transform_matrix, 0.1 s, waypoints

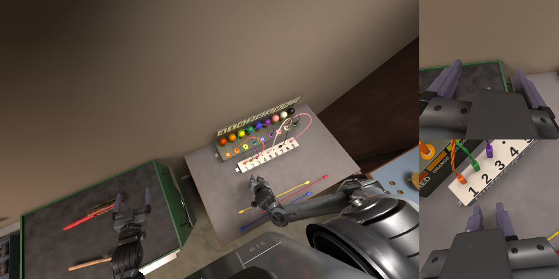R 199 -309 107, 46 -32 -83, -57 -82 0, 26. L 351 246 350, 91 -12 -40, -21 -96 -18, 94. Base. Head -25 68. Camera 211 -24 989, 33 -16 -93, -42 -91 0
right matrix: 0.683 -0.566 0.462 0.199 -0.470 -0.824 -0.316 -0.309 0.560 -0.002 -0.829 0.107; gripper: 0.026
left matrix: 0.366 -0.209 0.907 0.351 -0.246 -0.962 -0.122 0.246 0.898 -0.178 -0.403 0.350; gripper: 0.094
base: 0.000 0.000 0.000
head: -0.435 1.194

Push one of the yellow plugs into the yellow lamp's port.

right matrix: 0.672 -0.677 0.300 0.171 -0.620 -0.736 -0.273 -0.283 0.406 -0.003 -0.914 0.114
left matrix: 0.374 -0.210 0.903 0.351 -0.243 -0.962 -0.123 0.246 0.895 -0.174 -0.411 0.350
head: -0.433 1.194
